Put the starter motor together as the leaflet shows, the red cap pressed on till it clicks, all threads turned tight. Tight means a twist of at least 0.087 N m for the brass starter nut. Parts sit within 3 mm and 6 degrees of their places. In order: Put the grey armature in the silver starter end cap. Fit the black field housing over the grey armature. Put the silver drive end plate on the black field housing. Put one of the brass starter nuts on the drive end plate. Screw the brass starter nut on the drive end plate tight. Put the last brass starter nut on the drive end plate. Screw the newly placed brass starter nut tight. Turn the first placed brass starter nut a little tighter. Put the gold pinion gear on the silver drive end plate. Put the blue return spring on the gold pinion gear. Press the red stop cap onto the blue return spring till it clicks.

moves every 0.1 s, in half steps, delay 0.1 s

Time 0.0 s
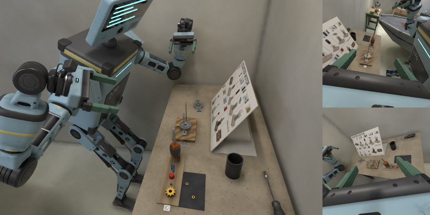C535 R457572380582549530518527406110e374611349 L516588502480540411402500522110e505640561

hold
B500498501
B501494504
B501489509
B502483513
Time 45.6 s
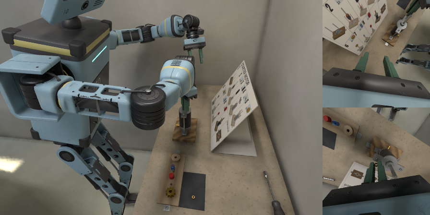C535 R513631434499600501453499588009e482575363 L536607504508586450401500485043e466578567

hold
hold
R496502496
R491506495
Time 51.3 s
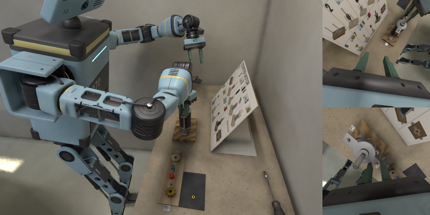C535 R511636434499600500579500438022e480584363 L536607504508586450401500485043e466578567

R499502499500384500500
R500500500500386500500
R500500500500386500500
R500500500500384500500
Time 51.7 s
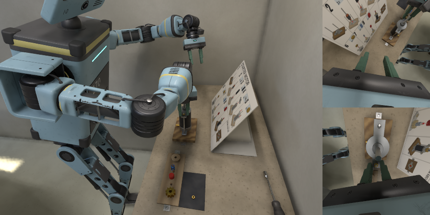C535 R511636433500600500598500520022e481581363 L536607504508586450401500485043e466578567

R500500500500384500500
R500500500500386503500
R500502500500386503500
R501500501500384500500
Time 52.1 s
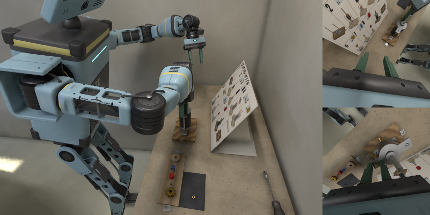C535 R511636433499600500538500592022e481578362 L536607504508586450401500485043e466578567

R500500500500384500500
R500500500500392500500
R500500500500434500500
R500500500500476500500
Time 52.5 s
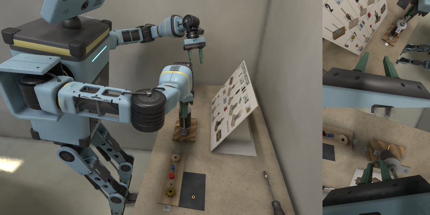C535 R511636433500600500465500594022e482576362 L536607504508586450401500485043e466578567

hold
hold
R500500500500502500478
hold
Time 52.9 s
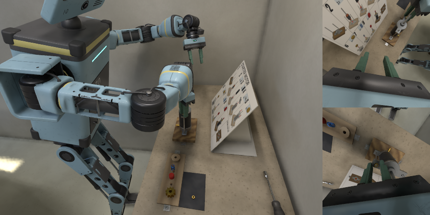C535 R511636433500600500455499590022e482576362 L536607504508586450401500485043e466578567

hold
hold
R500500500500508500500
R500500500500548500500
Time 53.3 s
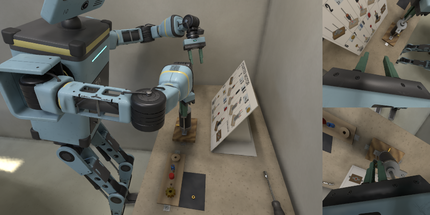C535 R511636434500600500456499590009e482576363 L536607504508586450401500485043e466578567

R500500500500592500500
R500500500500610500500
R500500500500614500500
R500500500500616500500
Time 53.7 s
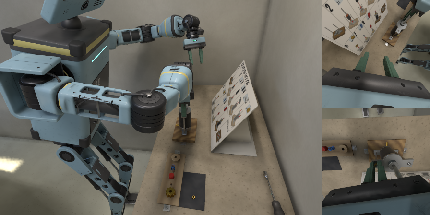C535 R511636433499600500512500599009e481577362 L536607504508586450401500485043e466578567

R500500500500614500500
R500500500499616499500
R500500500499614499500
R500500500500614500500
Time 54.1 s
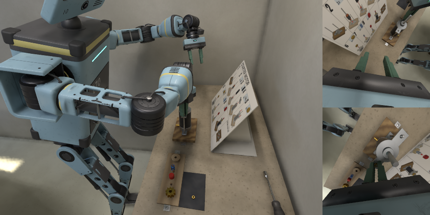C535 R511636433500600500584500555009e481580363 L536607504508586450401500485043e466578567

R500498500500616500500
R501498501500616500500
R501498501500614500500
R501498501499614499500
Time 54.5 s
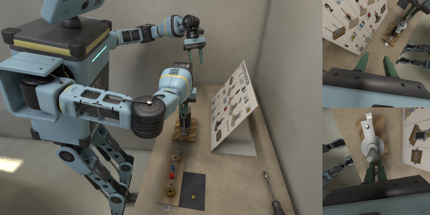C535 R511636433499600500592501461009e480584363 L536607504508586450401500485043e466578567

R501498501499616499500
R501498501499616499500
R501498501500614497500
R501498501500614497500
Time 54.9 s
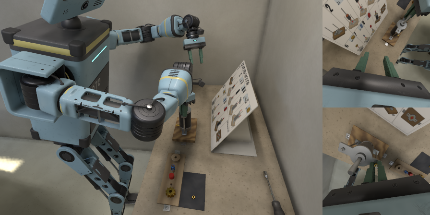C535 R511636433499600500529500404009e479587364 L536607504508586450401500485043e466578567

R501498501500614500500
R501498501500616500500
R501498501500614500500
R501498501500614500500
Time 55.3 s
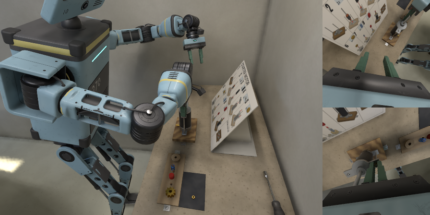C535 R511636433499600501446500416009e478591364 L536607504508586450401500485043e466578567

R501498501499616499500
R501498501499618499500
R500498500500608500500
R500498500500566500500
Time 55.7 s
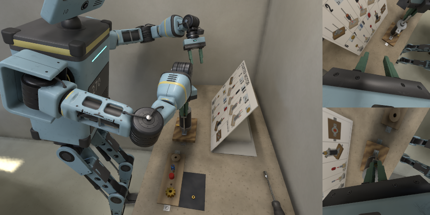C535 R511637433499600501401499487009e477596366 L536607504508586450401500485043e466578567

R500498500500522500513
R500498500500504500500
R500498500
hold
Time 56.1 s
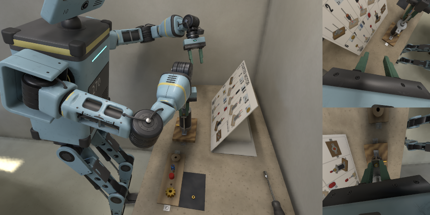C535 R511636433499600501400499507022e476596366 L536607504508586450401500485043e466578567

R500500500500492500500
R500500500500452500500
R500500500500408500500
R500500500500390500500
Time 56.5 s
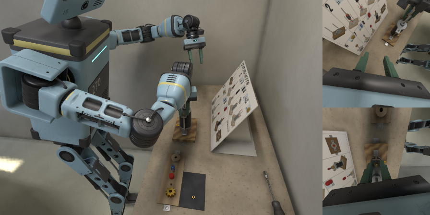C535 R511636434499600501400499491022e477596366 L536607504508586450401500485043e466578567

R500502500500386500500
R500500500500384500500
R500500500500384500500
R500500500501386501500
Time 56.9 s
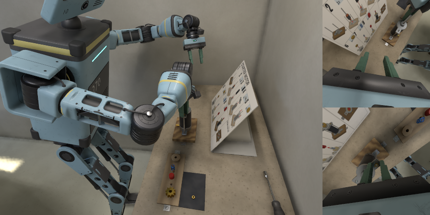C535 R511636434499600500451500413022e479589364 L536607504508586450401500485043e466578567

R500500500501386501500
R499498499500384500500
R500498500500384500500
R500500500500386500500
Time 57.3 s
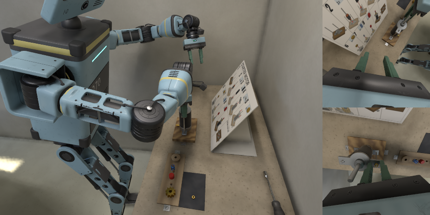C535 R511636434499600500525500403022e480586364 L536607504508586450401500485043e466578567

R501502499500386500500
R501500499500386500500
R500500500501386501500
R500498500501384501500
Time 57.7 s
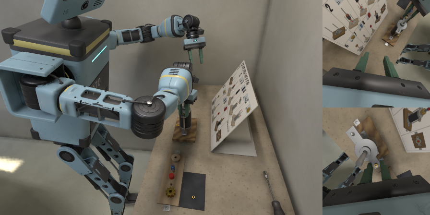C535 R511636433500600500590500456022e480583363 L536607504508586450401500485043e466578567

R500498500500384500500
R500500500500386500500
R500500500500386500500
R500500500500386500500
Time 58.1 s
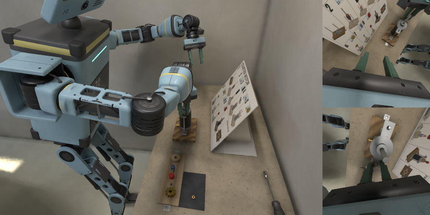C535 R511636434500600500591500541022e481580363 L536607504508586450401500485043e466578567

R500500500501384501500
R500500500501386501500
R500500500500386500500
R500500500500384500500
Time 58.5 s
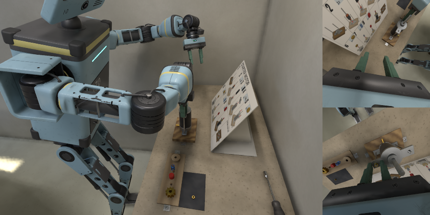C535 R511636433500600501527499596022e481577362 L536607504508586450401500485043e466578567

R500500500500394500500
R500500500500434500500
R500500500
R500500500500496500500
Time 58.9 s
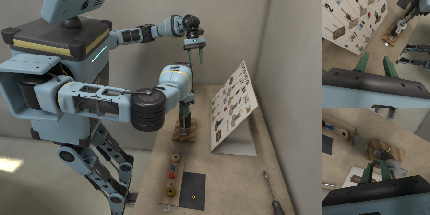C535 R511636433500600501457499590022e482576362 L536607504508586450401500485043e466578567

hold
hold
R500500500500502500478
hold
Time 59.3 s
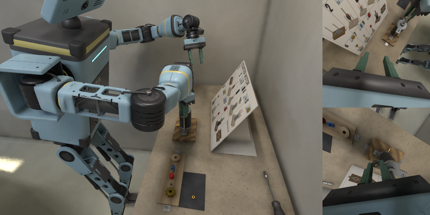C535 R511636434500600501455499589022e482576362 L536607504508586450401500485043e466578567

hold
hold
R500500500500508500500
R500500500500548500500
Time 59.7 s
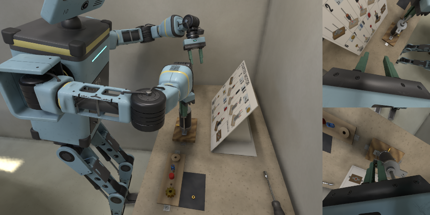C535 R511636434500600501457499590009e482576362 L536607504508586450401500485043e466578567

R500500500500590500500
R500500500500610500500
R500500500500614500500
R500500500500616500500
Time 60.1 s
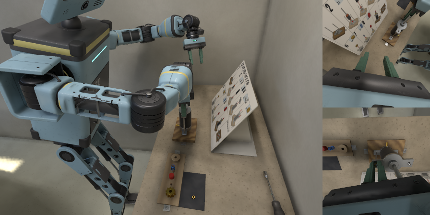C535 R511636434500600501511499599009e481577362 L536607504508586450401500485043e466578567

R500500500500616500500
R500500500500614500500
R500500500499616501500
R500500500499616501500
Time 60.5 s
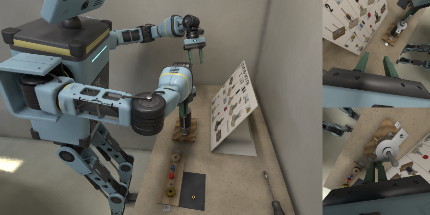C535 R511636433500600501583500555009e481580362 L536607504508586450401500485043e466578567

R500500500500616500500
R500498500499614499500
R500498500499614499500
R500498500500616500500
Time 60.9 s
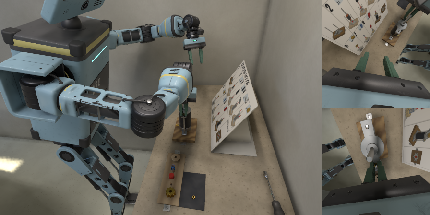C535 R511636433499600500596501472009e480582363 L536607504508586450401500485043e466578567

R500498500500614500500
R500498500500614500500
R500498500499614499500
R501498501499616499500
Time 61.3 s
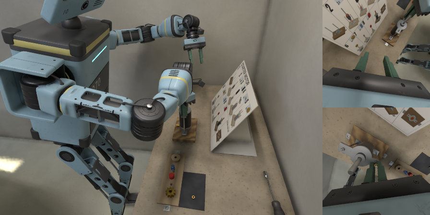C535 R511636433499600500530501405009e479587363 L536607504508586450401500485043e466578567

R501498501500616500500
R501498501500614500500
R500498500500614500500
R500498500500616500500
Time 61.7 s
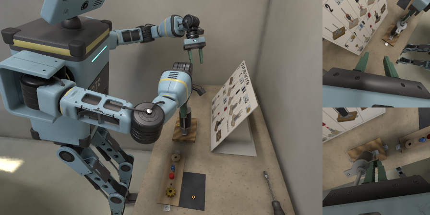C535 R511636433499600501455500411009e479590364 L536607504508586450401500485043e466578567

R501498501500616500500
R501498501499616499500
R501498501499606499500
R500498500500566500500
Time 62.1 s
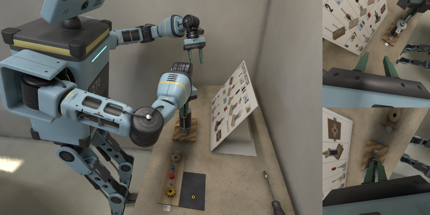C535 R511636433499600501403500477009e477594365 L536607504508586450401500485043e466578567

R500498500500524500513
hold
hold
hold
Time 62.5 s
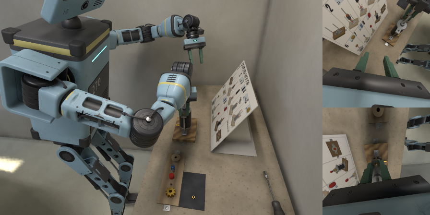C535 R511636433500600500400500507022e477596366 L536607504508586450401500485043e466578567

R500500500500492500500
R500500500500452500500
R500500500500408500500
R500500500501388501500
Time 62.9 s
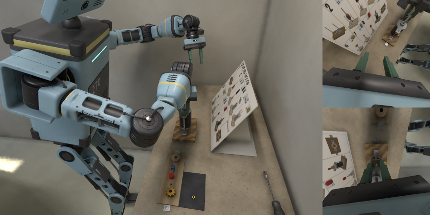C535 R511636434500600500400500491022e477595366 L536607504508586450401500485043e466578567

R500500500501384501500
R500500500500384500500
R500500500500384500500
R500500500500386500500
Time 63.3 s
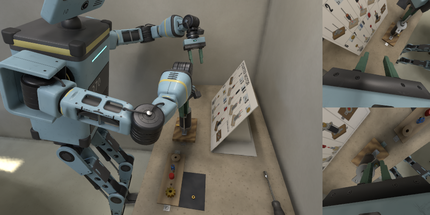C535 R511636433499600501442500419022e479590364 L536607504508586450401500485043e466578567

R500500500500386500500
R500500500500386500500
R500500500501386501500
R499500499500386500500
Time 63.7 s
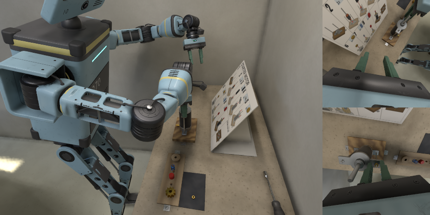C535 R511636434499600500525500403022e480586364 L536607504508586450401500485043e466578567

R501498499500386500500
R500500500500384500500
R500500500501384501500
R500500500501386501500
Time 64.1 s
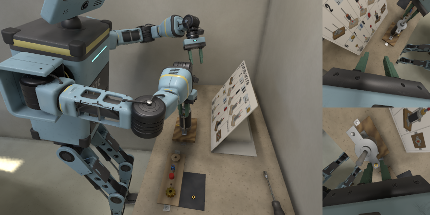C535 R511636433500600500590500457022e480582363 L536607504508586450401500485043e466578567

R500500500500386500500
R500500500500386500500
R500498500500386500500
R500500500500386500500
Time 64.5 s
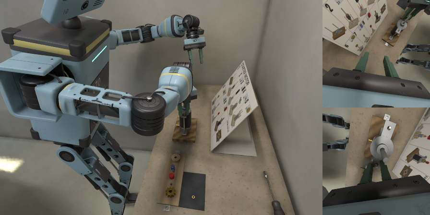C535 R511636434500600500591500542022e481579363 L536607504508586450401500485043e466578567

R500500500500384500500
R501500501500384500500
R500500500500386500500
R500500500500384503500
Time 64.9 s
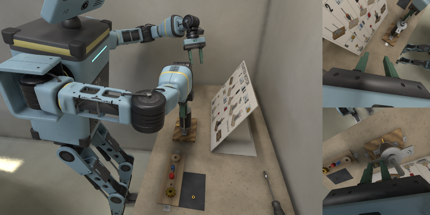C535 R511636434500600500527500596022e481577362 L536607504508586450401500485043e466578567

R500500500499392501500
R500500500500434500500
R500500500500478500500
hold
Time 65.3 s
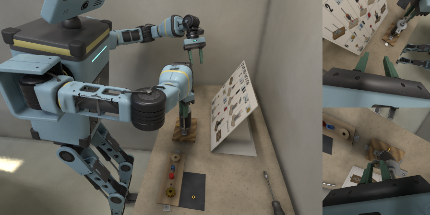C535 R511636434500600500457499590022e482575363 L536607504508586450401500485043e466578567

R500500500500500500500
hold
R500500500500500500478
hold
hold
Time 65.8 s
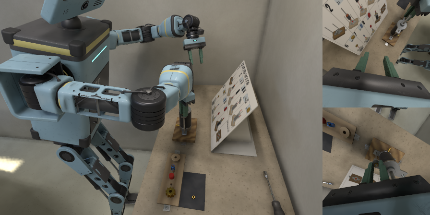C535 R511636434500600500455499589010e482575363 L536607504508586450401500485043e466578567

hold
R500500500500508500500
R500500500500548500500
R500500500500592500500
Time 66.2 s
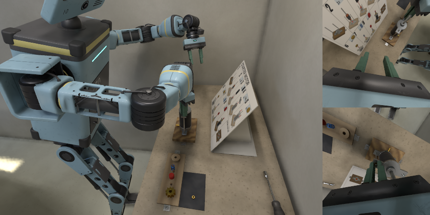C535 R511636434500600500470499595009e482576363 L536607504508586450401500485043e466578567

R500500500500610500500
R500500500500614500500
R500500500500616500500
R500500500499614499500
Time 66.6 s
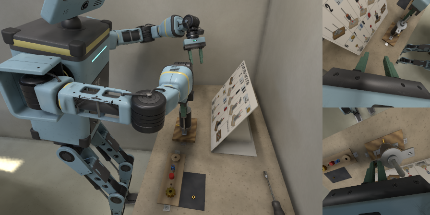C535 R511636433499600500553500585009e481578363 L536607504508586450401500485043e466578567

R500500500499614499500
R500500500500616500500
R500500500500614500500
R501500501500614500500
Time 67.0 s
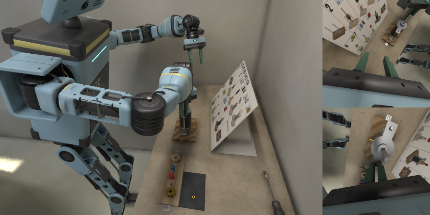C535 R511636433499600500597501526009e481580363 L536607504508586450401500485043e466578567

R501500501499616499500
R501500501499616499500
R501498501500616500500
R501498501501616499500
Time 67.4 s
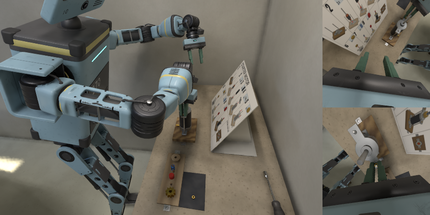C535 R511636433499600500575501434009e480583363 L536607504508586450401500485043e466578567

R501498501500614497500
R501498501499614499500
R501498501500616500500
R501498501499616499500
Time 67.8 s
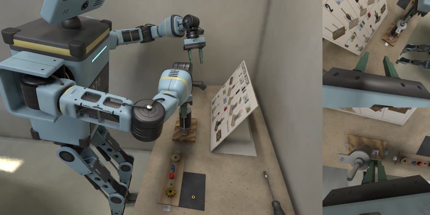C535 R511636433499600501498501400009e479587363 L536607504508586450401500485043e466578567

R501498501499616499500
R501498501500614500500
R501498501500614500500
R501498501499616499500
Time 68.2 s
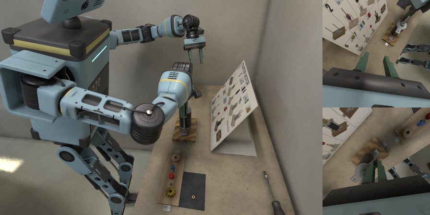C535 R511636434499600501429500429009e479590364 L536607504508586450401500485043e466578567

R501498501499614499500e492528509
R500498500500606500500
R500498500500566500500
R500498500500524500513
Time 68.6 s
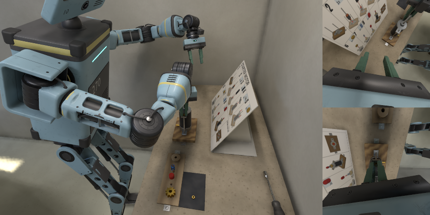C535 R511636434499600501400499501009e477595366 L536607504508586450401500485043e466578567

hold
hold
hold
R500502500500492500500
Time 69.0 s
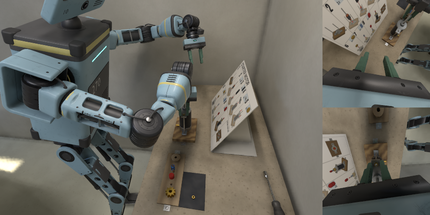C535 R511636434499600501400499506022e477596366 L536607504508586450401500485043e466578567

R500500500500454500500
R500500500500412500500
R500500500500392500500
R501500499500390500500
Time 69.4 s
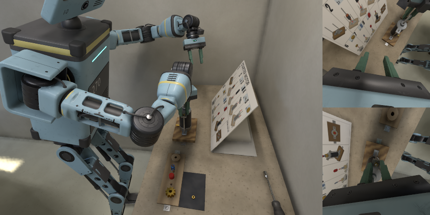C535 R511636434499600500407499462022e477594365 L536607504508586450401500485043e466578567

R499500499500390500500
R500500500500390500500
R500500500501390501500
R500500500501388501500
